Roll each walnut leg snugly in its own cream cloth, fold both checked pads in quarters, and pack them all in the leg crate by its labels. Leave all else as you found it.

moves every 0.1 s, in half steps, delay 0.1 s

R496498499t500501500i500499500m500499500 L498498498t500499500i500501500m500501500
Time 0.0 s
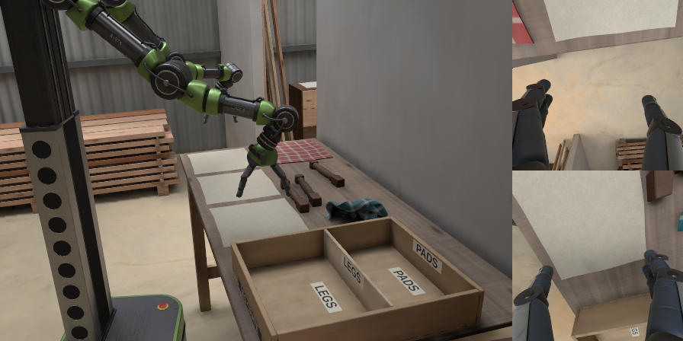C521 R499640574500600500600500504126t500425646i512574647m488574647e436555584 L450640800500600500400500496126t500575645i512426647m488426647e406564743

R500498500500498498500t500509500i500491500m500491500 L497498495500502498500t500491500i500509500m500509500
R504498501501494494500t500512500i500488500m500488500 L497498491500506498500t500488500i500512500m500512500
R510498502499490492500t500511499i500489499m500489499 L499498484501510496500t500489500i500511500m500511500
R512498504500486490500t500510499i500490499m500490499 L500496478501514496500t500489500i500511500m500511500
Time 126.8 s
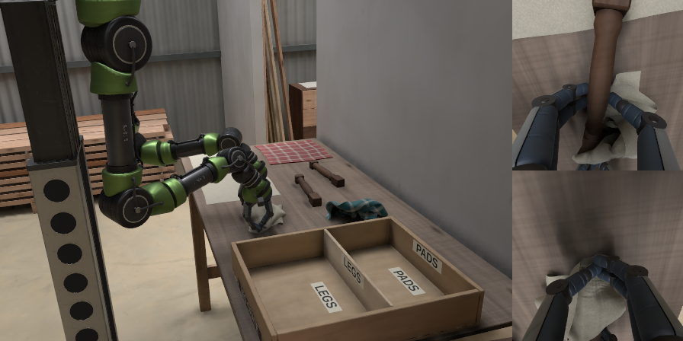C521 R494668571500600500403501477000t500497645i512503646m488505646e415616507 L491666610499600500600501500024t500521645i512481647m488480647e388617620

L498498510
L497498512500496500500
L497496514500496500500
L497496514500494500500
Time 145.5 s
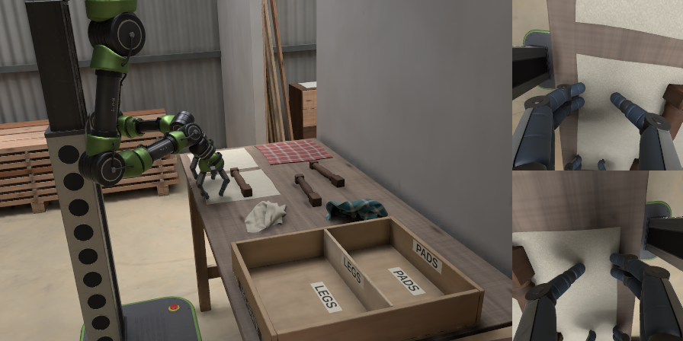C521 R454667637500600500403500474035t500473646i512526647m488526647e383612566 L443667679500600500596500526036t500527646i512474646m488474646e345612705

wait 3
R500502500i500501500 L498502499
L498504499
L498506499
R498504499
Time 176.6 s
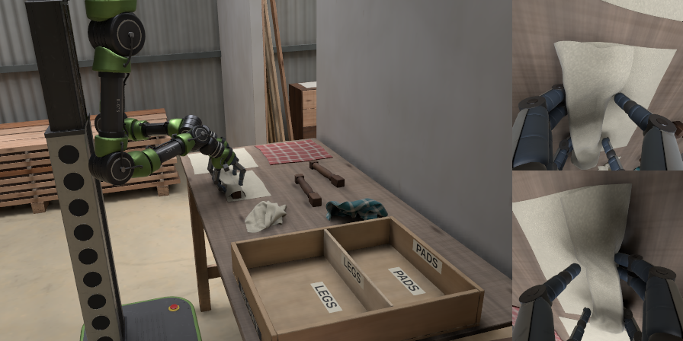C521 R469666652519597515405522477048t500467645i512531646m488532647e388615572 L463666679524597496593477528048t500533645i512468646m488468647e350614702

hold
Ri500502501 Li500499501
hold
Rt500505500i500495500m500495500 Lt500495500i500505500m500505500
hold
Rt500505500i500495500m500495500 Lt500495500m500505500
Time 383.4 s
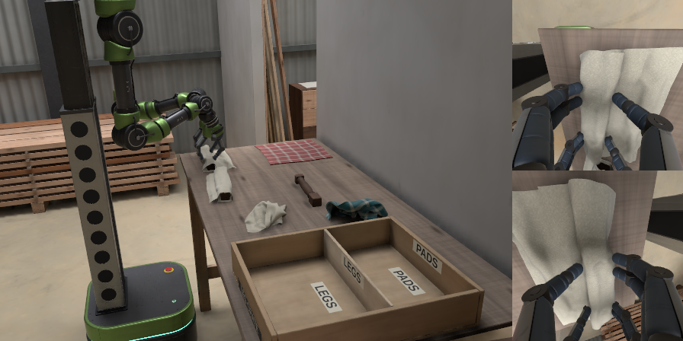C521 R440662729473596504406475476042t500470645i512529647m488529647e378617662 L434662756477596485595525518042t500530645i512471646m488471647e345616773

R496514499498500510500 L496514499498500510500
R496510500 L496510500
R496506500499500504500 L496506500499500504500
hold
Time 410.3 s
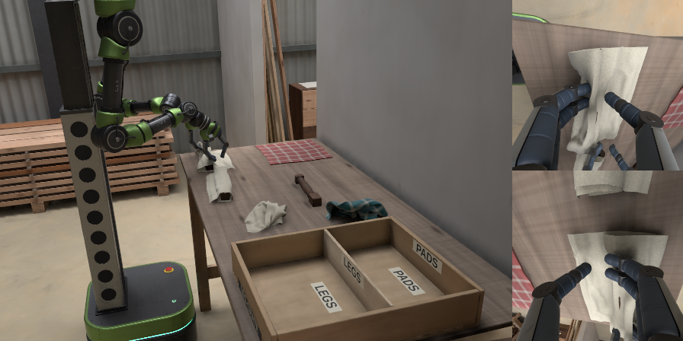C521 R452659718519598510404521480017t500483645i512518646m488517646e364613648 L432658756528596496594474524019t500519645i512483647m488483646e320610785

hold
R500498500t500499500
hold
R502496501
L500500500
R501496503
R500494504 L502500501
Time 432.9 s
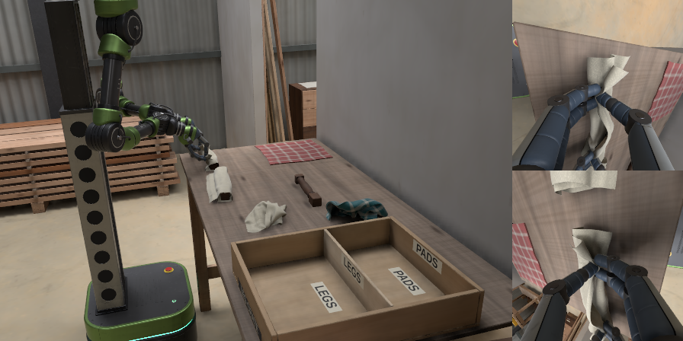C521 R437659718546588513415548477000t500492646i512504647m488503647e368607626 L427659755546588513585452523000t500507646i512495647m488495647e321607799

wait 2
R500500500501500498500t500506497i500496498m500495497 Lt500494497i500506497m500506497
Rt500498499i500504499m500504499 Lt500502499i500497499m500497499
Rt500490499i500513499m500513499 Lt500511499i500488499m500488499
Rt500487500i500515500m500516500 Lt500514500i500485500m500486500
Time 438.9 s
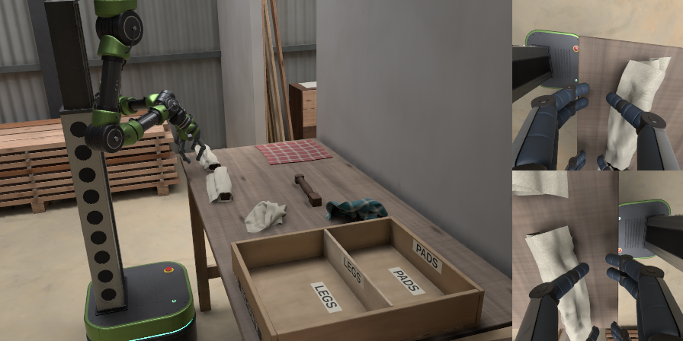C521 R426659715504600501403504474024t500479645i512520647m488520647e364610635 L416659753504600501596496526024t500521645i512480647m488480646e321610790

R532498506498500506500 L533498509498500506500
R536498508 L535498510
R536498506499500504500 L535498510
R536498508 L534498512501500503500
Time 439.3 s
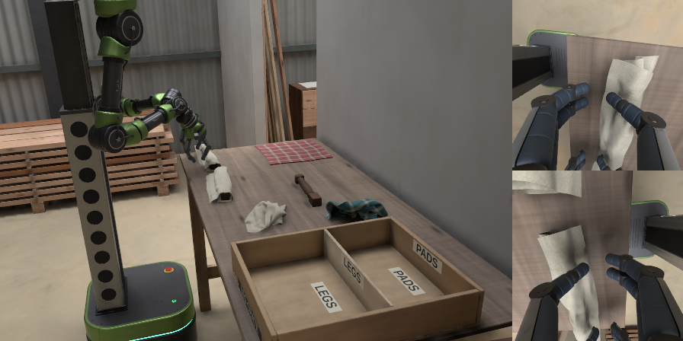C521 R432659716501600500403501474024t500479645i512520647m488520647e365612641 L421659754501600500597500526024t500521645i512480647m488480646e325612785

R533498509 L535498510
R533498509 L533498509
R533498509 L533498509
R535498510 L533498509
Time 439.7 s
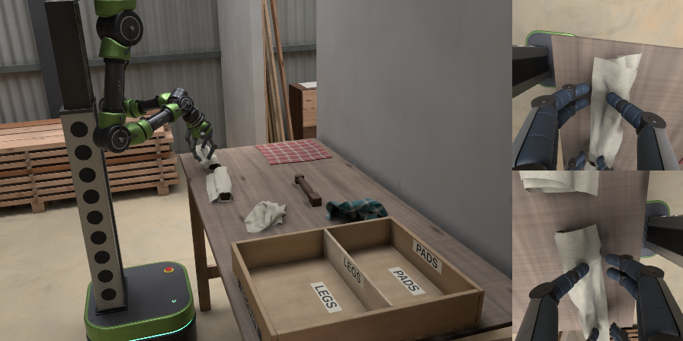C521 R438659718500600500403500474024t500479645i512520647m488520647e366614647 L427659756499600500597501526024t500521645i512480647m488480646e329613781

R533500509 L535498510
R535500510 L533500509
R533500509 L535498510
R533498509 L533500509
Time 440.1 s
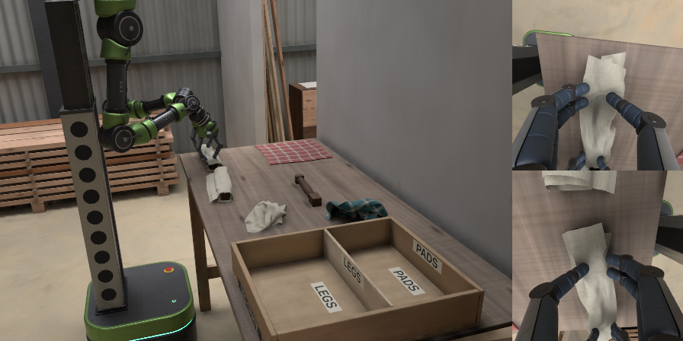C521 R444659719500600500403499474024t500479645i512520647m488520647e369615651 L433659758499600500597501526024t500521645i512480647m488480646e334615778

R533498509 L533500509
R533500509 L533500509
R533504509 L533502509
R533506509 L533506509
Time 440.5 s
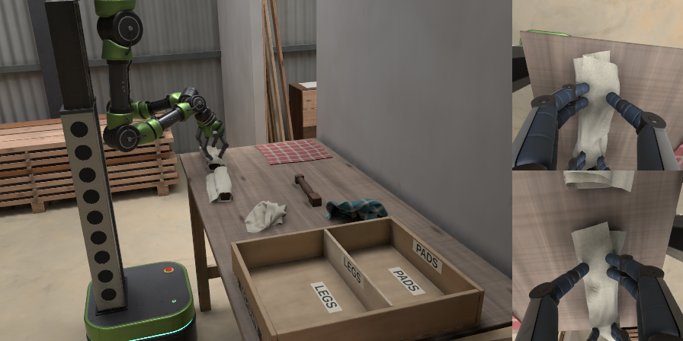C521 R449659721500600500403499474024t500479645i512520647m488520647e372616656 L439659759499600500597501526024t500521645i512480647m488480646e339616776

R533508509 L533508509
R533510509 L533508509
R533512509 L533510509
R532516506i500501501 L533510509
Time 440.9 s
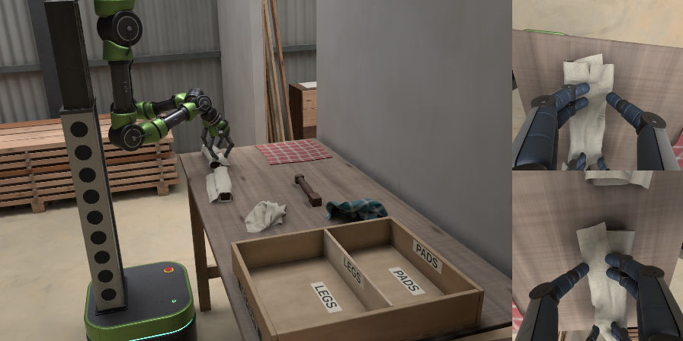C521 R455660723500600500403500474023t500479645i512519646m488519646e375616660 L445660761499600500597500526024t500521645i512481647m488480646e344616774

R532516506i500502501 L531512508i500499500
R529514507i500503501m500502501 L531508508
R529508507m500502501 L531504508
R529502507 L529500507
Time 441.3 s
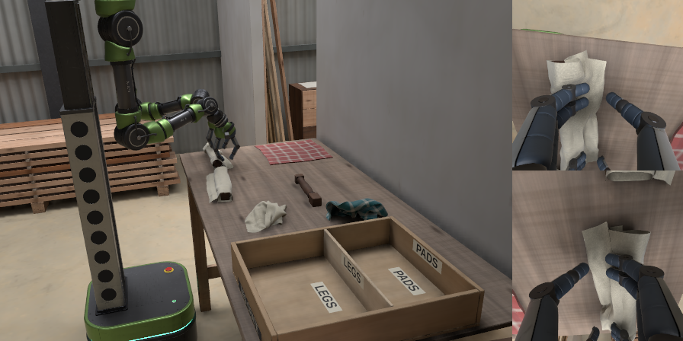C521 R461662724499600500403499474024t500479645i512520647m488520647e379617663 L450662762499600500597501526024t500521645i512480647m488480646e349617773

R527498507 L527498507
R525496508i500499500 L525496508
R521494506 L523494507
R517494505 L517494505
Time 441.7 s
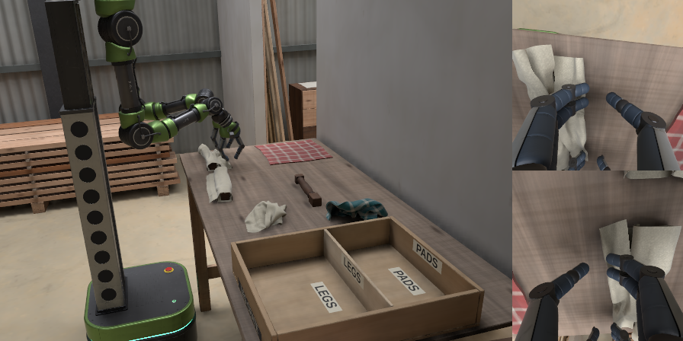C521 R466662725500600500403499474024t500479645i512520647m488520647e382617666 L455662764499600500597501526024t500521645i512480647m488480646e353617772

R516492504 L514494503
R512494503 L510494502
R508496501 L508494501
hold
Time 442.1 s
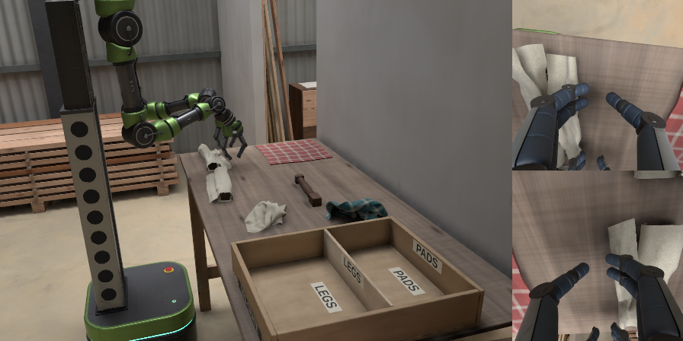C521 R469661726500600500403500474024t500479645i512520647m488520647e385617668 L458661765499600500597500526024t500521645i512480647m488480646e356617772

hold
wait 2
R496498500 L496498499
R492498499 L492500499
R486500497 L484500496
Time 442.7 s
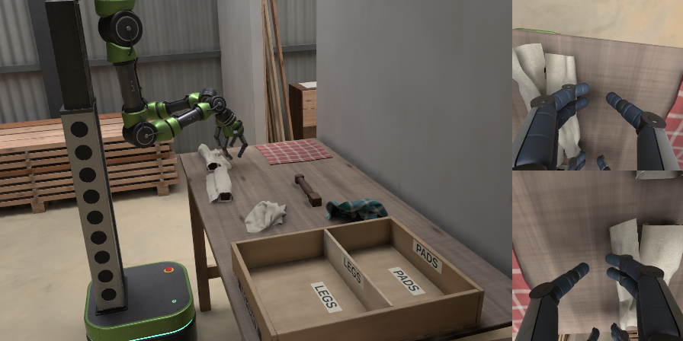C521 R469661726500600500403500474024t500479645i512520647m488520647e385617668 L458661765499600500597500526024t500521645i512480647m488480646e357617771

R483502495499500502500 L479502494499500502500
R481504494 L475502492
R479506494500500504500 L474504494
R479508494 L474508494499500502500
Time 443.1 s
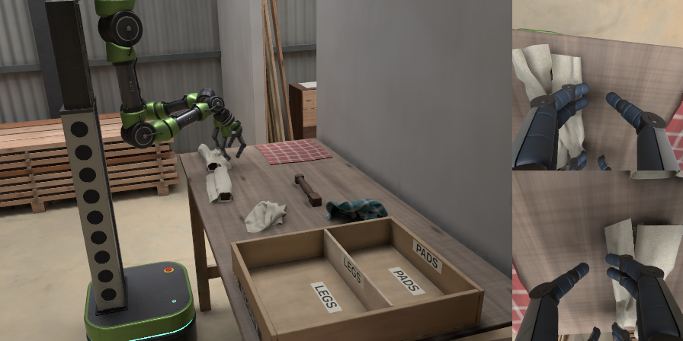C521 R467661726499600499403499474024t500479645i512520647m488520647e384617667 L456661764499600500597501526024t500521645i512480647m488480646e355617772

R479508494 L474510494
R479508494499500502500 L477510493499500504500
R479510494 L477510493
R480512496499500502500 L477510493
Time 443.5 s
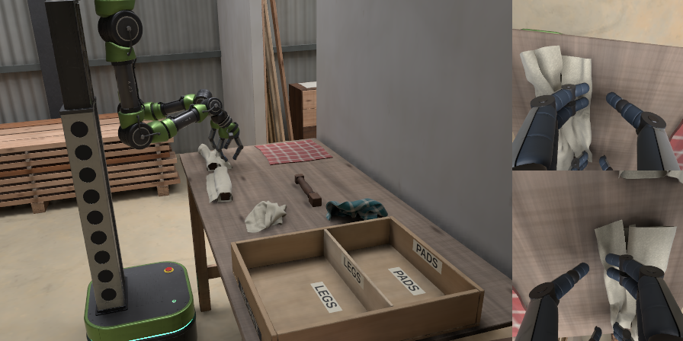C521 R464663725498600500403497474024t500479645i512520647m488520647e382617666 L452663763498600500597502526024t500521645i512480647m488480646e351617772

R480514496 L476512495
R484514496 L481514494
R488514497 L484516496
R493512497 L488516497
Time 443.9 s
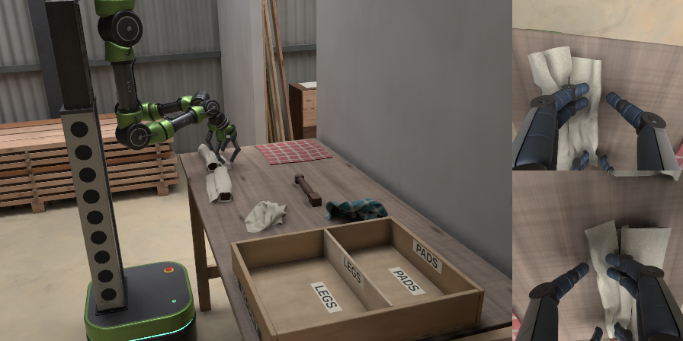C521 R460665724497600499403497474024t500479645i512520647m488520647e380617664 L448665762497600499597503526024t500521645i512480647m488480646e348617773

R496510499 L494512500
R500506500 L500508500
R502502501 L504504501
R506500500 L506500502
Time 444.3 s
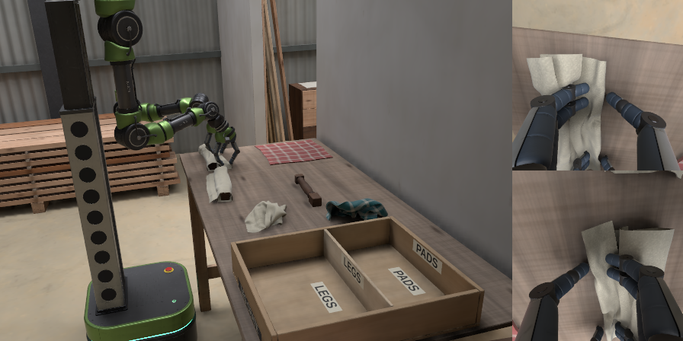C521 R460667724497600499403497474024t500479645i512520647m488520647e379617664 L447667761497600499596503526024t500521645i512480647m488480646e347617773

R510500502 L509498504
R516500504 L514498503
R519498506 L517500505
R521498506501500498500 L522500504501500498500
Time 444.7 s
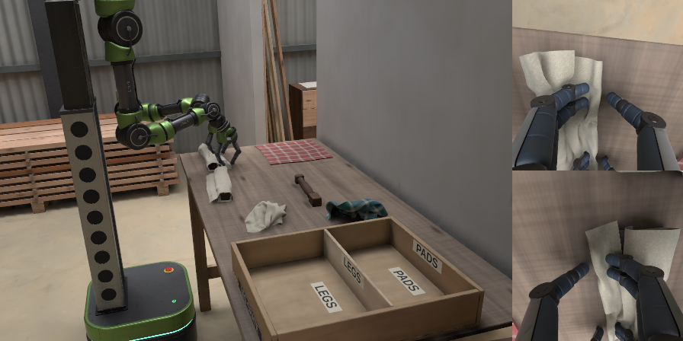C521 R462667724497600499403496474024t500479645i512520647m488520647e380617665 L449667762497600499596503526024t500521645i512480647m488480646e349617773

R521498506 L522498504
R519500506 L522498504
R521498506501500498500 L521498506501500498500
R521498506 L521498506
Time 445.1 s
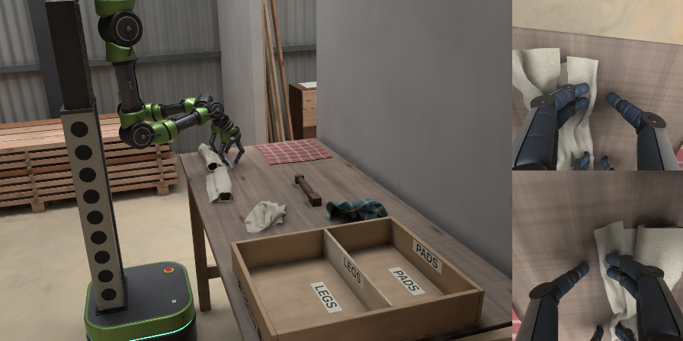C521 R465667725497600499403497474024t500479645i512520647m488520647e383617667 L453667763497600500597503526024t500521645i512480647m488480646e352617772

R522498504 L521498506
R522500504501500498500 L521500506501500498500
R521500506500500496500 L521500506
R521498506 L522498504500500496500
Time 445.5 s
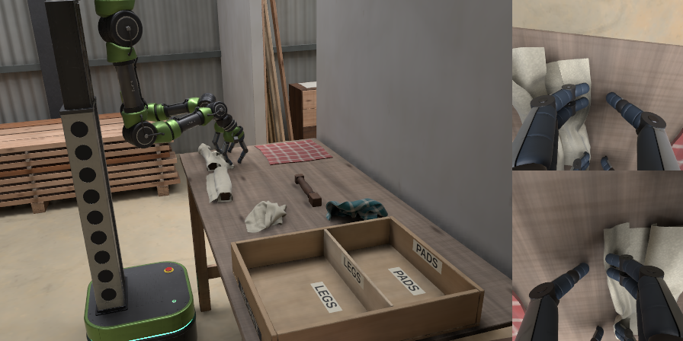C521 R469667726498600500403498474024t500479645i512520647m488520647e386617669 L456667764498600500597502526024t500521645i512480647m488480646e355617772

R519500506 L520498504
R521500506501500498500 L519500506
R521500506 L521500506501500498500
R519500506m500499500 L519500506
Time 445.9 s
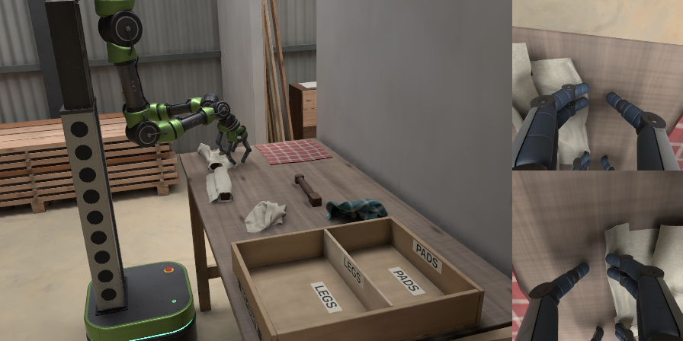C521 R473667727499600500403499474024t500479645i512520647m488521647e388616670 L460667765499600500597501526024t500521645i512480647m488480646e358617771

R516500502m500499499 L517500505
R512500503 L512498503
R508500501 L508498501
hold
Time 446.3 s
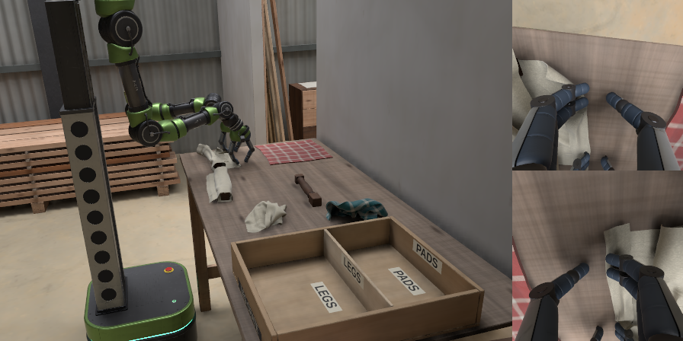C521 R476667728500600500403500474024t500479645i512520647m488520646e390616672 L463667766500600500597500526024t500521645i512480647m488480646e361616771

R502500501
Ri500500499
hold
hold
R498498499
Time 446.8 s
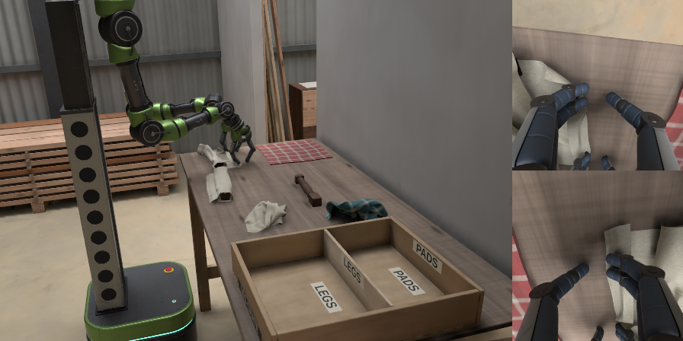C521 R477667728500600500403500474024t500479645i512520646m488519646e391616672 L464667766500600500597500526024t500521645i512480647m488480646e361616771

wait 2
Ri500500501
hold
R498494499 L500494500
R498490499 L500488500
R498482499 L498480499
R496476499 L496474499
